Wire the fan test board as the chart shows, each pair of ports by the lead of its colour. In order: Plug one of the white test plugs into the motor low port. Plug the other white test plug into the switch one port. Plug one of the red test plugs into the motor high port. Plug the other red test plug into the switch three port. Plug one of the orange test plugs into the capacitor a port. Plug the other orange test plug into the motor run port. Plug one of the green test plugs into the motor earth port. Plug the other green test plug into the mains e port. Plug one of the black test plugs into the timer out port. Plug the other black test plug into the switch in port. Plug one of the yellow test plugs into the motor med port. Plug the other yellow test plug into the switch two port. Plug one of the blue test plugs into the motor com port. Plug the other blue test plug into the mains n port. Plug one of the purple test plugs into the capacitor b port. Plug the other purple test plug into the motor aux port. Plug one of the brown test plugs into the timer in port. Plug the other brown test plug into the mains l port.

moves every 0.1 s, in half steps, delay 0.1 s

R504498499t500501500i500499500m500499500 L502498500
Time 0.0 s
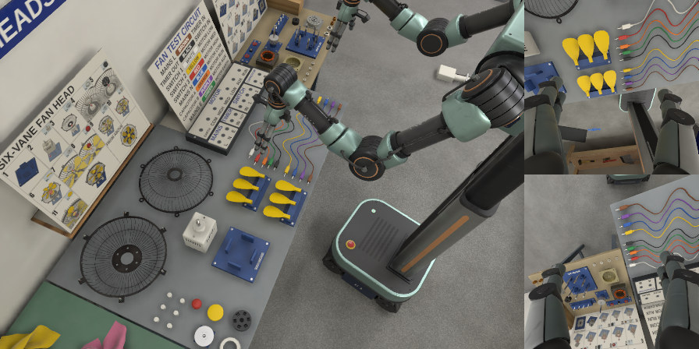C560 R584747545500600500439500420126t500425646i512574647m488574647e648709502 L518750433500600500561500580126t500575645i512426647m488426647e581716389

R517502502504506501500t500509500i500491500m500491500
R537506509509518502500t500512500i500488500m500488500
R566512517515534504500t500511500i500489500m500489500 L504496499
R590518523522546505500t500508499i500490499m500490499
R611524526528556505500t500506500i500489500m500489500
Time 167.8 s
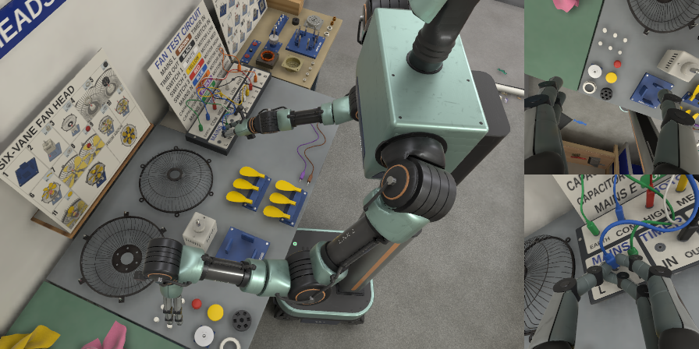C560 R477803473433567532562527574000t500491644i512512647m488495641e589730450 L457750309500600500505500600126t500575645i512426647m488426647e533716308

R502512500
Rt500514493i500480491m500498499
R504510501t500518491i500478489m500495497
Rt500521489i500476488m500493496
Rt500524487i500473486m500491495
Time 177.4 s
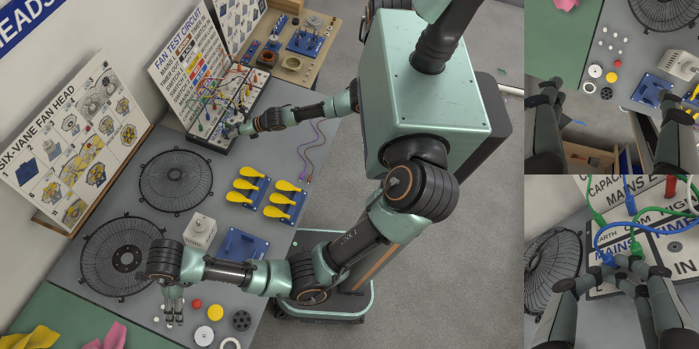C560 R477807473421560514544539581000t500491644i512511645m488492640e589729457 L458750309500600500505500600126t500575645i512426647m488426647e532716308

hold
R509516502t500523487i500480491m500493496
R511508502t500508497i500493498m500498499
R511504502t500499500i500501500m500501500
R508502500499500494500t500498500i500502500m500502500
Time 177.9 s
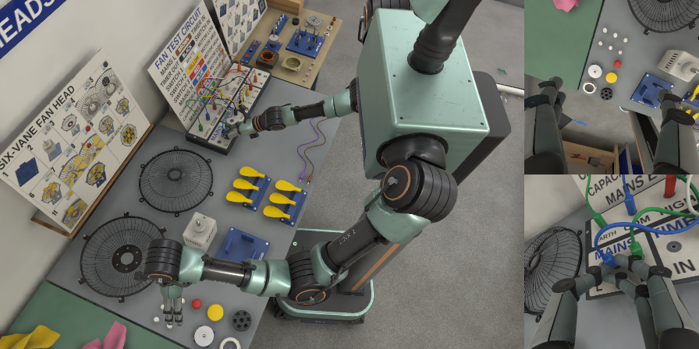C560 R477806473422561514545539580000t500489644i512511646m488492640e590729458 L457750309500600500505500600126t500575645i512426647m488426647e532716308

R506492501505500486500t500498499i500503500m500504500
R502478500509500477500t500498499i500504500m500505501
R496466499510498473500t500499500
R493466498510498473500t500499500i500503500
R496480499506500482500
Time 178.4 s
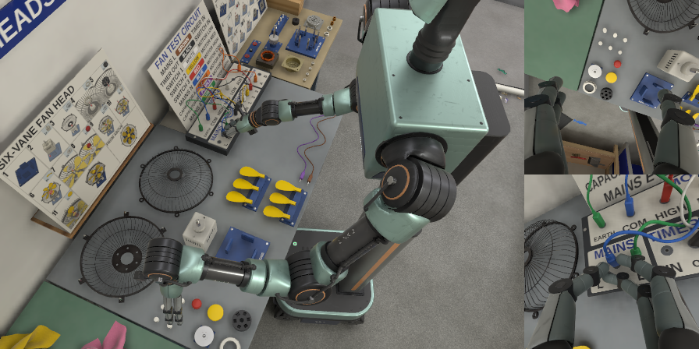C560 R477802473433572517550527582000t500488643i512515646m488494639e590729457 L457750309500600500505500600126t500575645i512426647m488426647e533716308

R500492500502500493500t500498501i500501500m500512504
Rt500496502i500499501m500517506
Rm500517506
Rt500501501i500498501m500504504
R500508500t500504500i500496500m500500502
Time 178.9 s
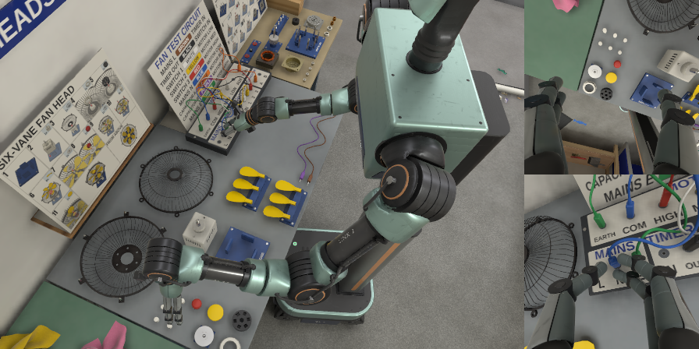C560 R477801473437575518551522583011t500485645i512516646m488510645e589729456 L457750309500600500505500600126t500575645i512426647m488426647e533716308

R496518501t500504500i500495500
R496514501t500504500i500495500m500496500
R500506500t500499500i500500499m500496500
Ri500501499m500496500
Rt500512495i500489496m500493497
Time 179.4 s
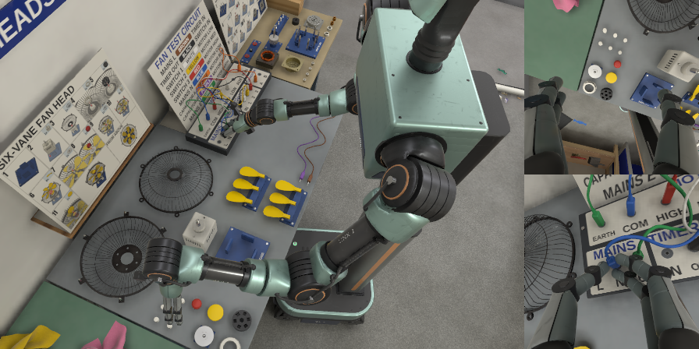C560 R476803473437575519551522583005t500487645i512513646m488506646e587730456 L457750309500600500505500600126t500575645i512426647m488426647e533716308

Rt500525487i500480492m500485492
Rt500526485i500478490m500484490
Rt500521488m500488493
Rt500515492i500480491m500495497
Rt500514493
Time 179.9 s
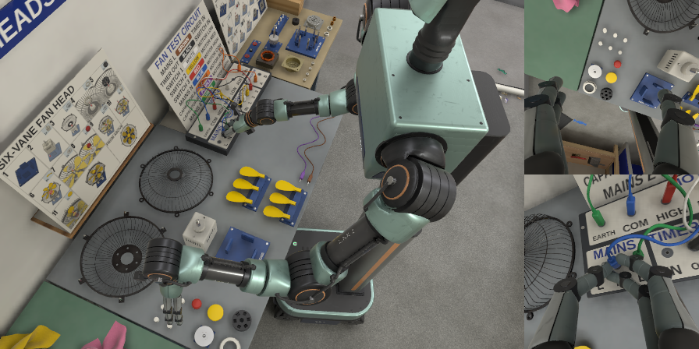C560 R476803473437575519551522583000t500493644i512513647m488498642e587730456 L457750309500600500505500600126t500575645i512426647m488426647e533716308

Rt500517490i500477489m500493496
Rt500519490i500476489m500492496
R502504501t500520489m500491495
R504506501t500521488i500474487m500490494
Rt500524485i500472485m500488492
Rt500526483i500470483m500486491
R502506501
hold
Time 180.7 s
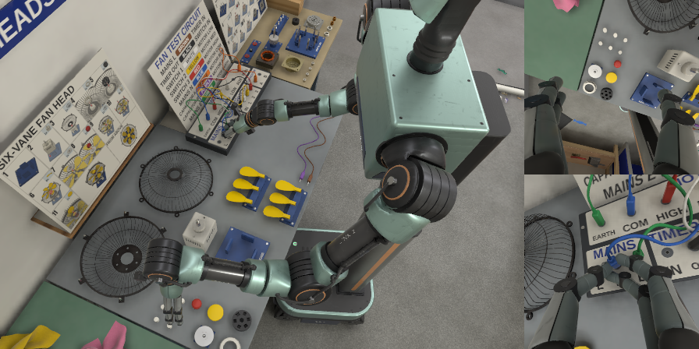C560 R476804473437575519551522583000t500493643i512513647m488497641e587730456 L457750309500600500505500600126t500575645i512426647m488426647e533716308

hold
R505510503
R505514503
R505516503
R505520503
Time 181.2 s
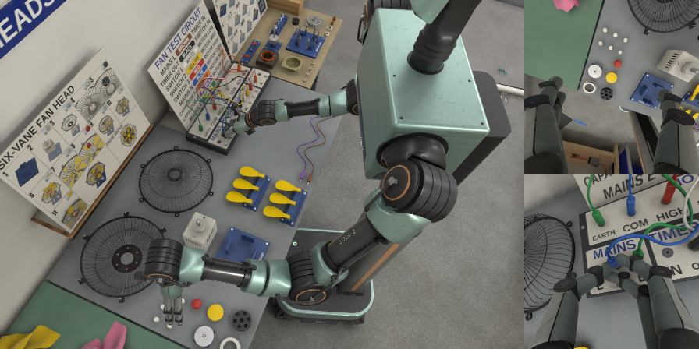C560 R476804473436575519551522583000t500493643i512513646m488497641e587730456 L457750309500600500505500600126t500575645i512426647m488426647e533716308

R505524503
R507526504t500527482i500472486
R507530504
R507532504
hold
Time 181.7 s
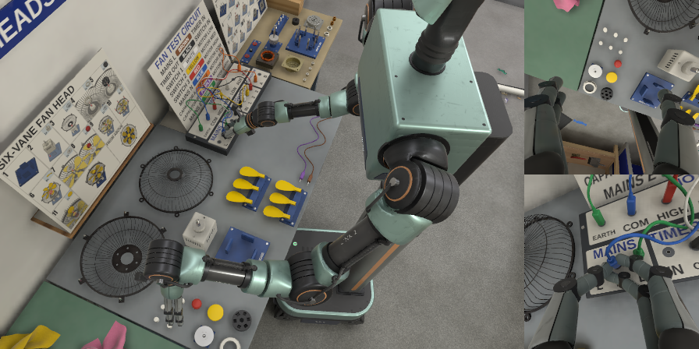C560 R476804472435574520550522583000t500493643i512513646m488497641e586730456 L458750309500600500505500600126t500575645i512426647m488426647e532716308

hold
hold
R506530507495500489500
R506528507494500485500
R506530507489500490500
R508526506488500501500
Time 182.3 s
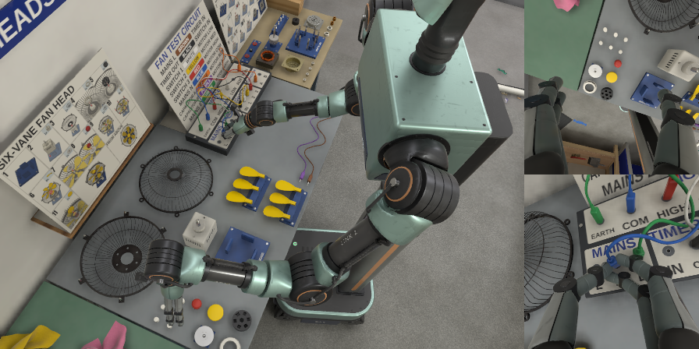C560 R476805472438576519552521583000t500493643i512513646m488497641e585730456 L457750309500600500505500600126t500575645i512426647m488426647e532716308

R510524508494500508500
R510526506502498510500
R509526502509498502500
R509524502511500493500
R507522502507500486500
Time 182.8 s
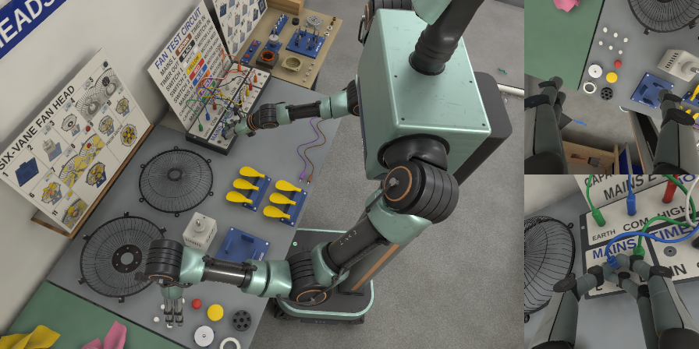C560 R476805472433571521550523584000t500493643i512513646m488496641e587730455 L457750309500600500505500600126t500575645i512426647m488426647e532716308

R505522503500500484500
R507522504493500489500
R508522506489500497500
hold
hold
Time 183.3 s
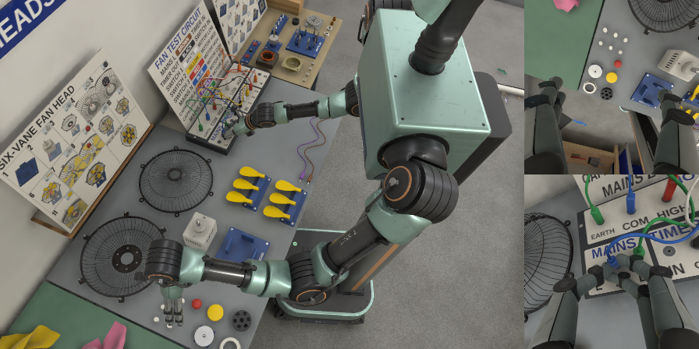C560 R476805472436574520551522583000t500493643i512513646m488496641e586730455 L457750309500600500505500600126t500575645i512426647m488426647e532716308

R508524506497498497500
hold
hold
R507514504t500521488i500478491m500491495
R507506504t500507497i500492498m500497499
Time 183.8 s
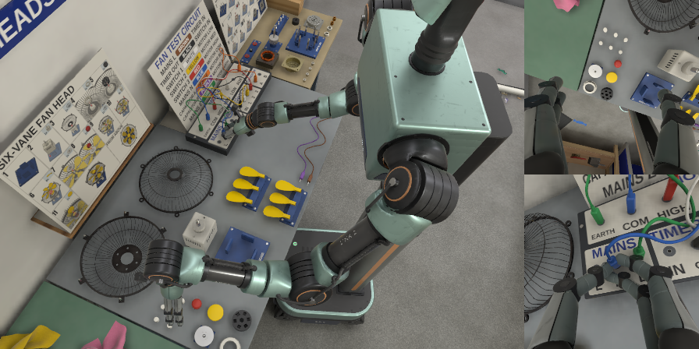C560 R476805472436574520551522583000t500493643i512513646m488496641e586730456 L457750309500600500505500600126t500575645i512426647m488426647e532716308

R509502504t500499500i500501500m500501500
R511496503i500500499
R518484500t500500499i500502499m500501499
R530464497t500499499i500503500m500502500
R547436499t500495500i500506500m500511502
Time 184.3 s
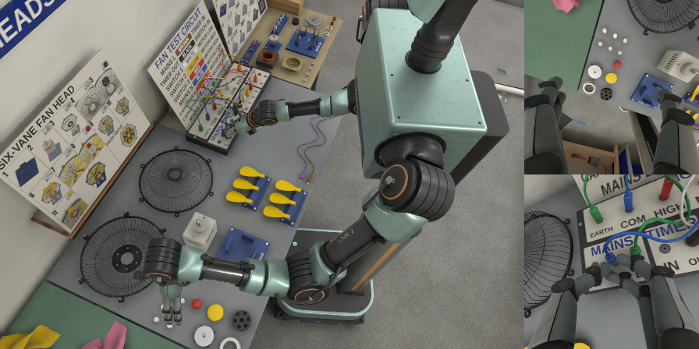C560 R479803472437576519551522583000t500491643i512515646m488498641e588730456 L457750309500600500505500600126t500575645i512426647m488426647e533716308

R565420505501498498500t500493502i500503501m500515504
R585414518509490485500t500493502i500501500m500515504
R600418531515478470500m500511503
R611434543524468453500t500497501
R618450554529460441500m500504501
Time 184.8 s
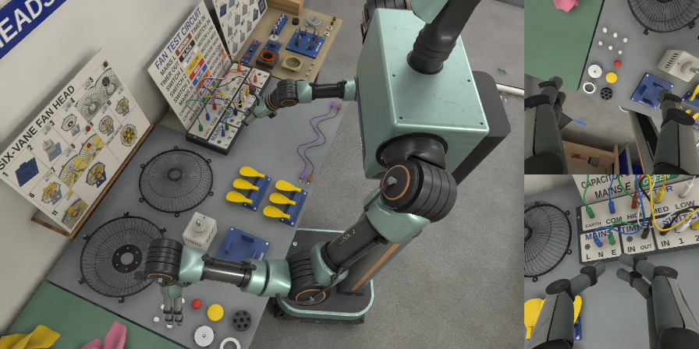C560 R499784476446582518544509589016t500483645i512518647m488515646e607723466 L457750309500600500505500600126t500575645i512426647m488426647e533716308

R622464561530458437500
R620478563527462442500t500499500
R625488564526464444500
R625496566526464448500
R625502566525466451500
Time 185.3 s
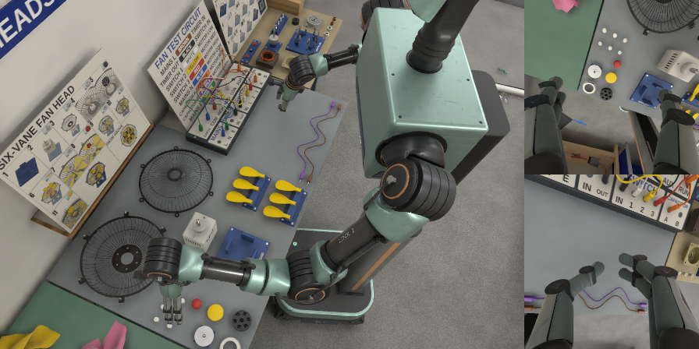C560 R531777491485595528506472596019t500481645i512518647m488517646e614706494 L457750309500600500505500600126t500575645i512426647m488426647e533716308

R628508568525466449500
R623516567525466449500
R619522566525466451500
R621530565526466448500
R618538562528464446500
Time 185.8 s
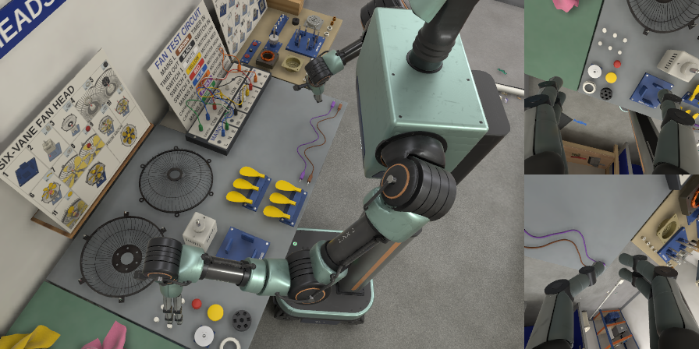C560 R564781509514586548461460583019t500481645i512518647m488517646e620691504 L457750309500600500505500600126t500575645i512426647m488426647e533716308

R608550554526466448500
R594560547524468453500
R563562530517478469500
R535556516508488484500
R514534505502494493500
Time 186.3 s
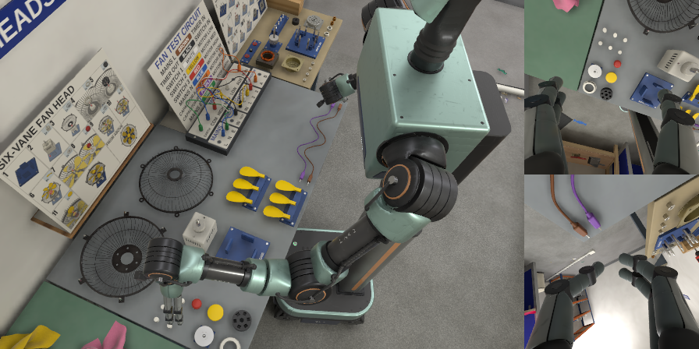C560 R587795521529566569428468562019t500481645i512518647m488517646e629702484 L457750309500600500505500600126t500575645i512426647m488426647e532716308

R504512501501498498500
R500502500
hold
R502502500
R500516502
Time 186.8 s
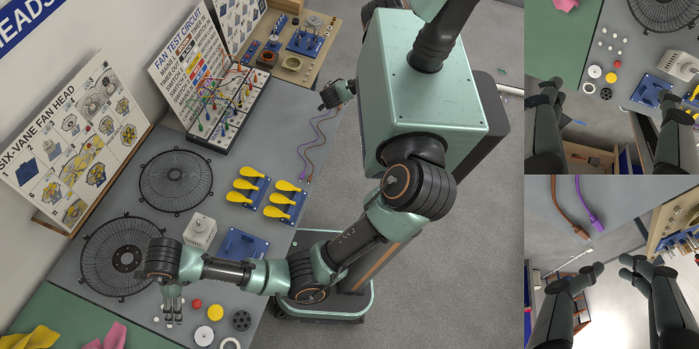C560 R588798522530565570426469560019t500481645i512518647m488517646e628705480 L457750309500600500505500600126t500575645i512426647m488426647e532716308

R499534502500498502500
R497548505500496502500
R499554502500496502500
R499554502
R500546500t500504500i500496500m500497500
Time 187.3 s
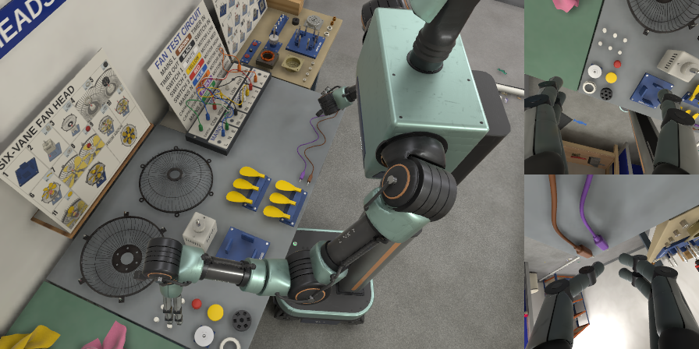C560 R587808523528565571425468559019t500481645i512518647m488517646e625710476 L457750309500600500505500600126t500575645i512426647m488426647e532716308

R496532501498498500500i500495500m500496500
R495518503t500504500i500495500m500496500
R497510503t500499500i500495500m500496500
Ri500495500m500496500
Ri500495500m500496500
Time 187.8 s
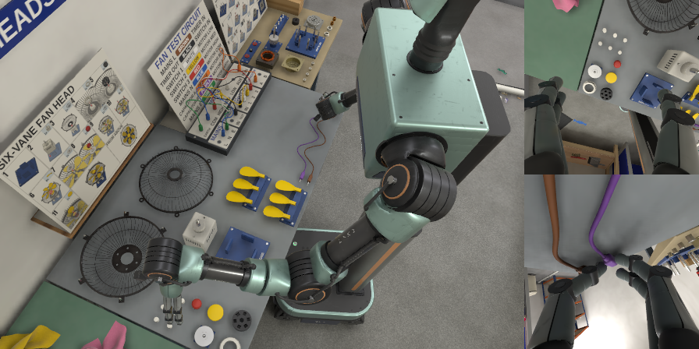C560 R586815524527566571425469558011t500484645i512512647m488513646e620715473 L457750309500600500505500600126t500575645i512426647m488426647e533716308

Ri500495500m500496500
Ri500500499m500496500
Ri500500499m500496500
Rm500495500
Rt500505498i500494498m500496498
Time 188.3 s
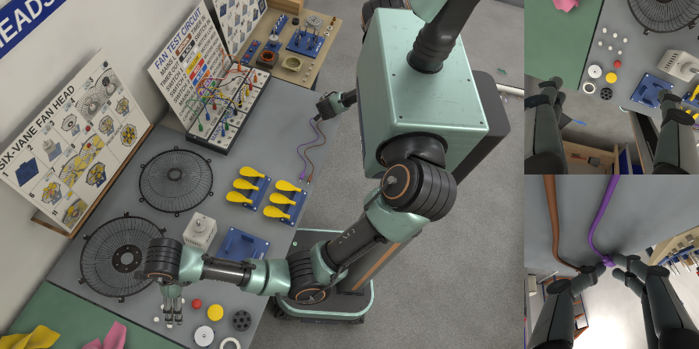C560 R586815524527566570425469558008t500483645i512510646m488507646e620715473 L457750309500600500505500600126t500575645i512426647m488426647e533716308

R500496500t500518492i500484493m500488493
R496482501t500528484i500476488m500481488
R487464505t500522489i500479490m500487493
R467448516499502502500t500513494i500481491m500496499
R443438526498504507500t500507498i500483493m500502502
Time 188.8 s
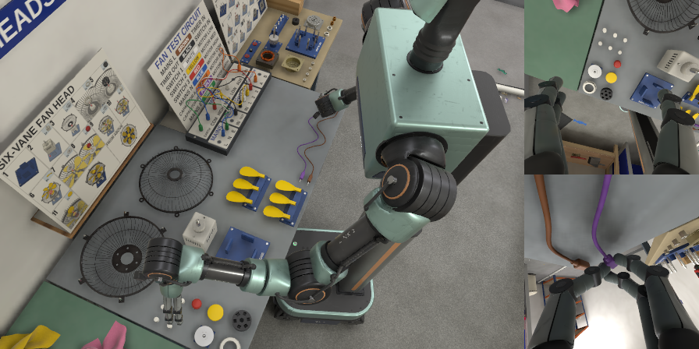C560 R584810524527566570425469558000t500490642i512510647m488496640e621713474 L457750309500600500505500600126t500575645i512426647m488426647e532716308

R416438537493510514500t500509496i500482491m500499500
R398440545489514521500t500508497i500483492m500501500
R385442553484520529500t500511495i500481491m500498499
R387448552479526534500t500511496i500482492
R387450550477528541500t500510496m500499500
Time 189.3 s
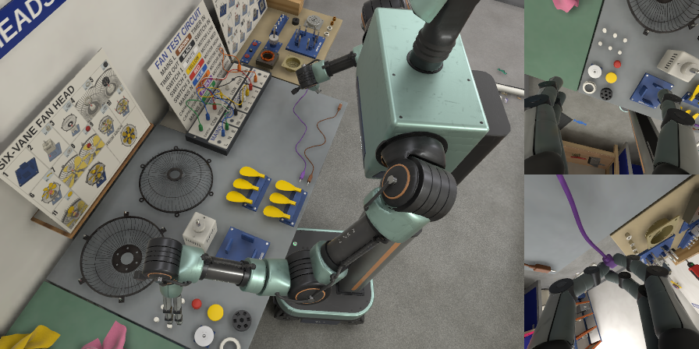C560 R560795535522576561439462570000t500488643i512510647m488497642e614706494 L457750309500600500505500600126t500575645i512426647m488426647e532716308

R385452551475530543500t500511495i500481491m500498499
R389456550474530545500t500515493i500479489m500495497
R383456553471532550500t500518491i500476488m500493496
R389460550468536555500t500521489i500474486m500491495
R393462549465542560500t500523487i500471484m500490494
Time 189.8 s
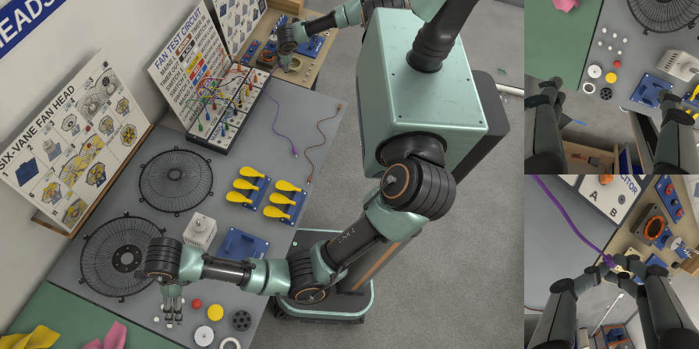C560 R526784550497594535482465592000t500489644i512510647m488495641e595687517 L457750310500600500505500600126t500575645i512426647m488426647e533716308

R411470542464544564500t500525485i500469482m500488493
R434480533464542564500
R460490522465540560500t500525485i500468481
R479496513469538557500
R495508505475532549500
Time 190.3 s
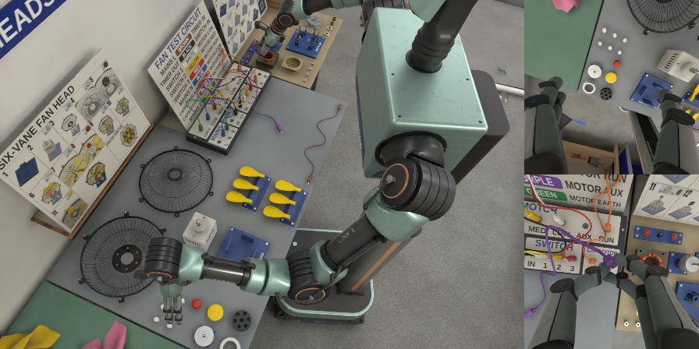C560 R508779558455588515529499596000t500490643i512510647m488494640e592680521 L457750310500600500505500600126t500575645i512426647m488426647e533716308

R506520499480524538500
R513528495484520529500t500520490i500471484m500493496
R515530494486518526500t500514493i500475487m500497498
R519546493490514519500t500509497i500479490m500501501
R521570493t500508497i500480491m500501501
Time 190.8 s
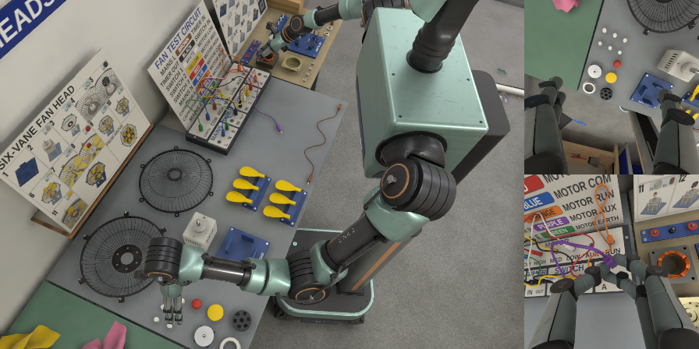C560 R509785558437576513543520588000t500489644i512510647m488494641e597687517 L457750310500600500505500600126t500575645i512426647m488426647e533716308

R516576490
R506562492
R503536495500500500500t500514494i500479489m500497498
Rt500511496i500481491m500500499
R504500499
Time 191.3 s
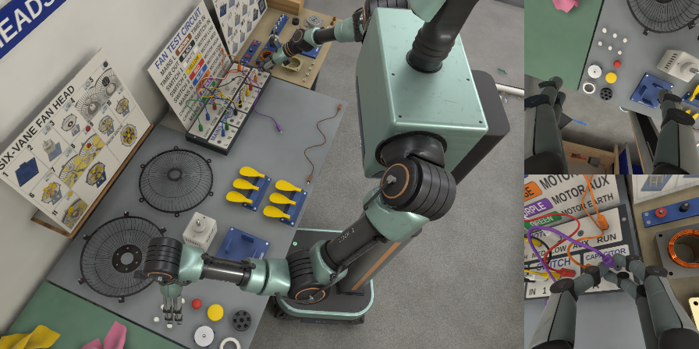C560 R512800557435575513544522587000t500488644i512509647m488495642e592703506 L457750310500600500505500600126t500575645i512426647m488426647e533716308

hold
hold
R504498501499500502500
R505500505497500503500
R505502505
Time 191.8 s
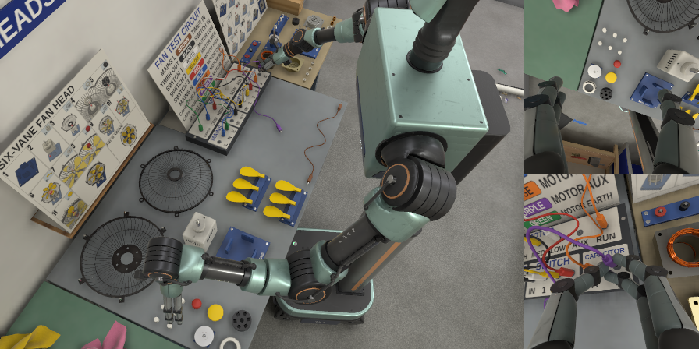C560 R512800557435575513544523587000t500488645i512509647m488496641e592704506 L457750309500600500505500600126t500575645i512426647m488426647e533716308

R502502501499500502500
R503504497
R503506497
R501508498
R502510500
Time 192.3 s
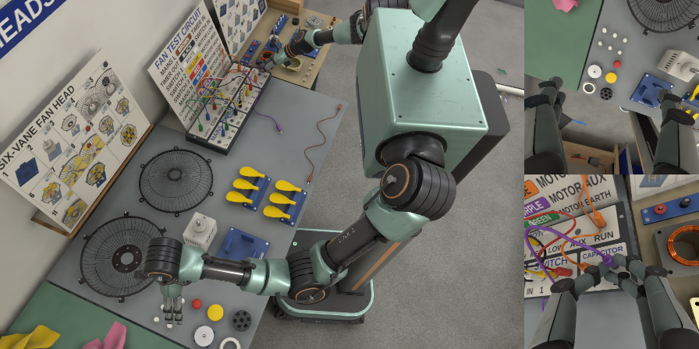C560 R513802558434574512544525587000t500488645i512509647m488496641e590705505 L457750310500600500505500600126t500575645i512426647m488426647e533716308

R502514500t500512494i500480489m500498499
R504520499t500516493i500477488m500496498
Rt500519490i500475486m500493496
R502508500t500522488i500473485m500492495
R502502500t500521490i500474486m500494497
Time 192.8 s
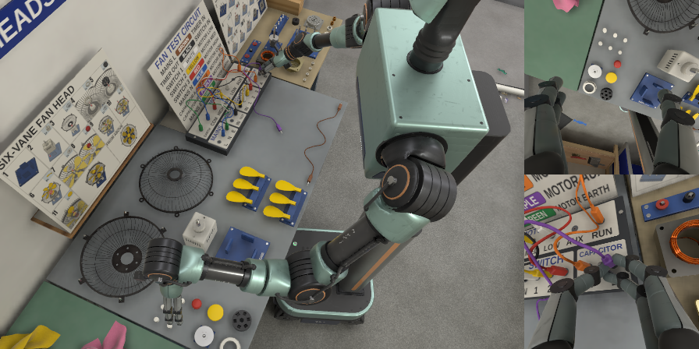C560 R512805557434574512543525587000t500488644i512508647m488494641e586708503 L457750309500600500505500600126t500575645i512426647m488426647e533716308

Rt500521489i500473485m500493496
Rt500525486i500470482m500491494
Rt500527484i500469480m500489493
hold
R502504500i500468481
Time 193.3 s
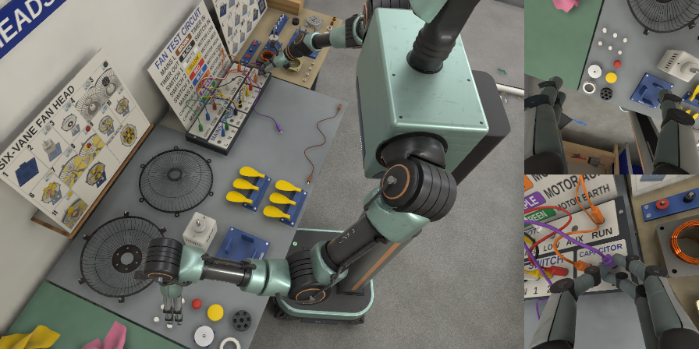C560 R512805557434574512543525587000t500488644i512509647m488493640e586708503 L457750309500600500505500600126t500575645i512426647m488426647e533716308

R504508499
R504512499
R504514499
R504516499
R504520499
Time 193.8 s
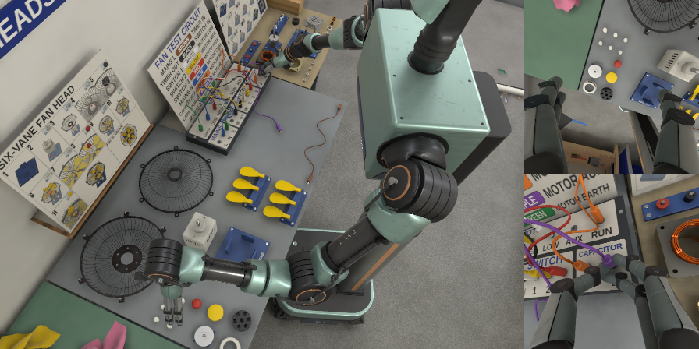C560 R512805557433574512543525587000t500489644i512509647m488492640e584708503 L457750309500600500505500600126t500575645i512426647m488426647e533716308

R504522499
R504520499
R506518499t500529482i500472485
hold
hold
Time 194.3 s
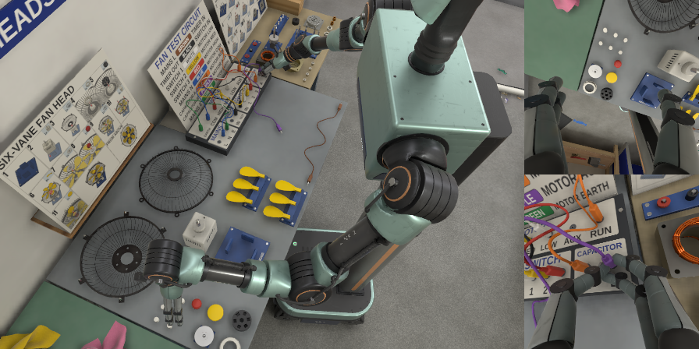C560 R512807557433573512543525587000t500489643i512509647m488492640e581709502 L457750309500600500505500600126t500575645i512426647m488426647e532716308

hold
R506508499t500517492i500483493m500495497
R506500499t500502500i500498500m500499500
R506498499t500499500i500501500m500501500
R508492498i500499500
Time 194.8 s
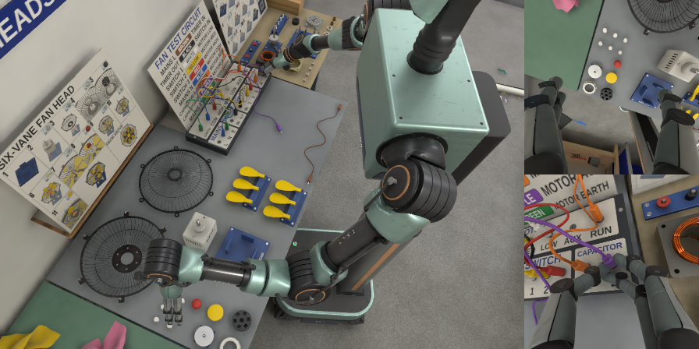C560 R512806557434574512543525587000t500488644i512510648m488493640e583709502 L457750309500600500505500600126t500575645i512426647m488426647e532716308

R518478498t500500499i500500499m500501499
R530460495t500499499i500501499m500503500
R536438489502498500500t500494500i500508498m500516503
R540424480t500495501i500508499m500520505
R539420468505476497500t500497502i500506500m500518506
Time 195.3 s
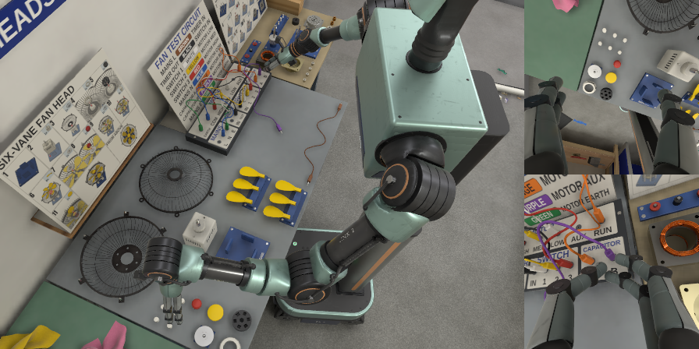C560 R518797556434574512543524587007t500484644i512514646m488501641e596701507 L457750309500600500505500600126t500575645i512426647m488426647e533716308

R535424457512444491500t500499502m500512504
R523438451518418491500t500499501
R514454449522406497500m500504501
R512468448521404503500
R513474443522402507500
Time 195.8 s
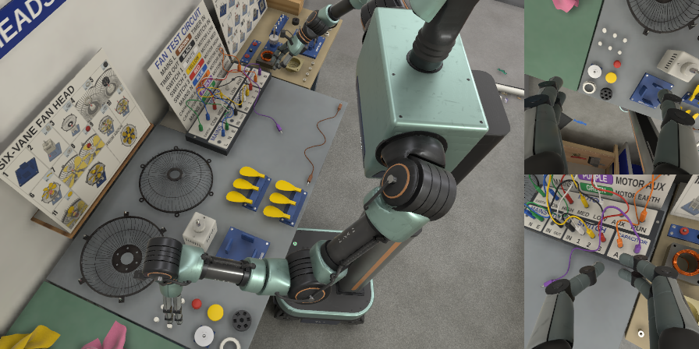C560 R524782544439578486488509599019t500481646i512518647m488517646e600675521 L457750310500600500505500600126t500575645i512426647m488426647e532716308

R513482437521400509500
R510490432519402510500
R505498429517404510500
R504506425515404511500
R502514423513404511500
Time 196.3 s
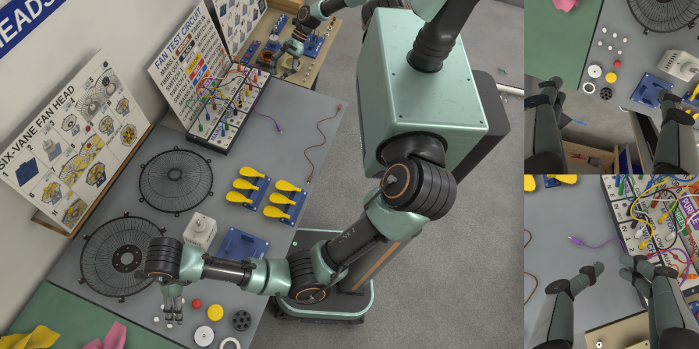C560 R527780526461579453416490553020t500481646i512518647m488518646e597677521 L457750310500600500505500600126t500575645i512426647m488426647e533716308

R502520425509406510500
R502528425507404511500
R501536430503404512500
R500546434500408510500
R499556436496412507500
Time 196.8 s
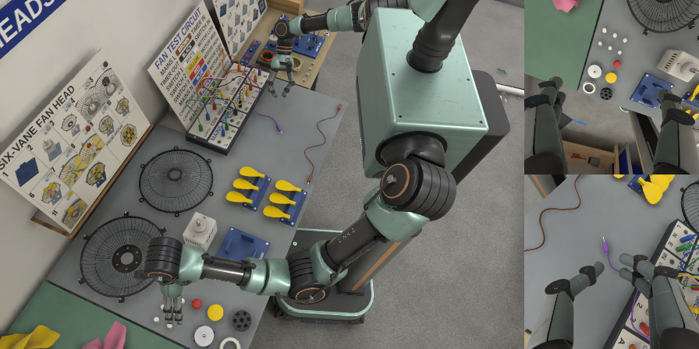C560 R528788507500580440407478470020t500481646i512518647m488518647e590698511 L457750310500600500505500600126t500575645i512426647m488426647e533716308

R499560453497432503500
R501562469497458503500
R504546485498480500500
R504522493
hold
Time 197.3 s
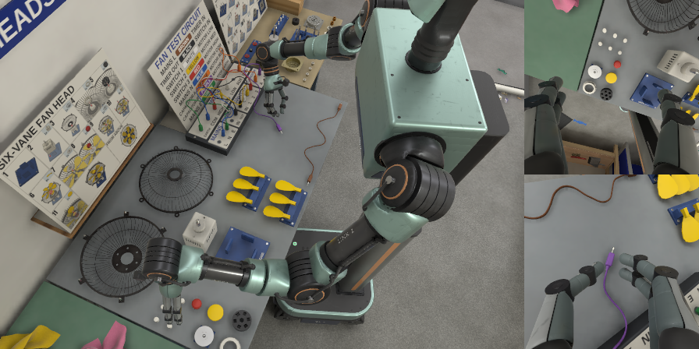C560 R528802498523578442429473435020t500481646i512518647m488518647e572714496 L457750309500600500505500600126t500575645i512426647m488426647e533716308

R504498501502500501500
hold
R502498500
hold
hold
R506514482498502499500
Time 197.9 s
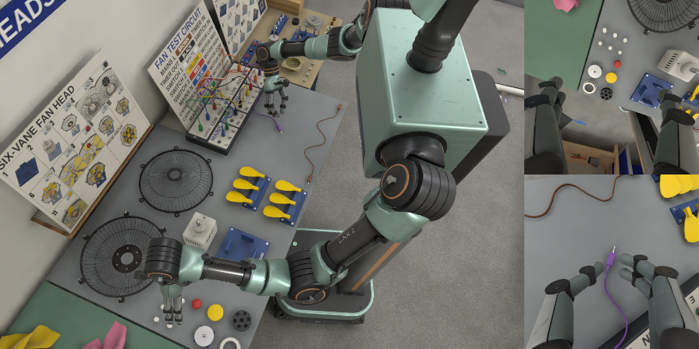C560 R528802498523579443429473435020t500481646i512518647m488518647e572714496 L457750309500600500505500600126t500575645i512426647m488426647e533716308

R511532469495504497500
R510546467493506496500
R505548478495506497500t500504500i500496500m500496500
R503542487498502499500t500505500i500495500m500495500
R503532495t500505500i500495500m500495500
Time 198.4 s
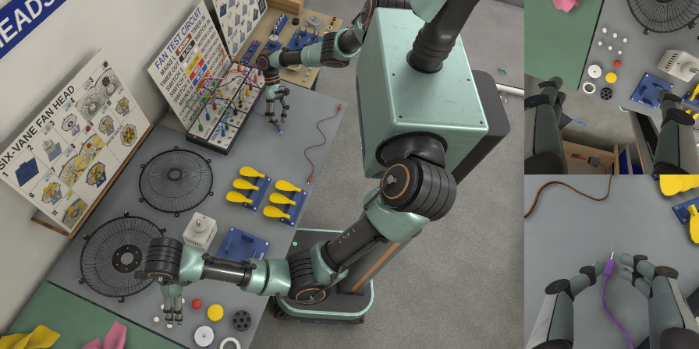C560 R529812492522576438425472439016t500483646i512517647m488516647e562716490 L457750309500600500505500600126t500575645i512426647m488426647e533716308

R502516500t500505500i500495500m500495500
Rt500505500i500495500m500495500
Rt500501500i500495500m500498500
Rt500499500i500495500m500500499
Ri500495500m500500499
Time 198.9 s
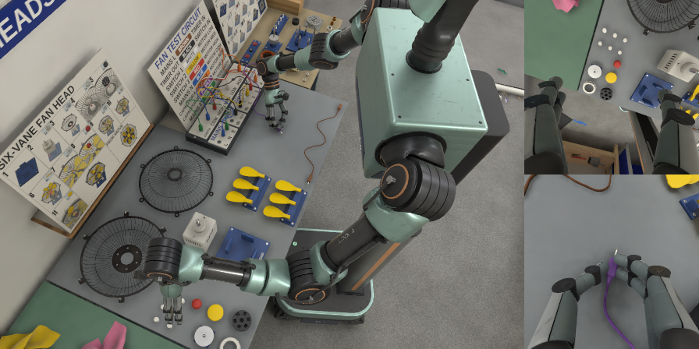C560 R529815492523576439426473439006t500488646i512510647m488513647e558716489 L457750309500600500505500600126t500575645i512426647m488426647e533716308

Rt500501499i500500499m500498499
Rt500514494i500492496m500488496
Rt500525487i500483491m500479491
R502494500t500526485i500482490m500478489
R500480502t500522487i500489494m500477489
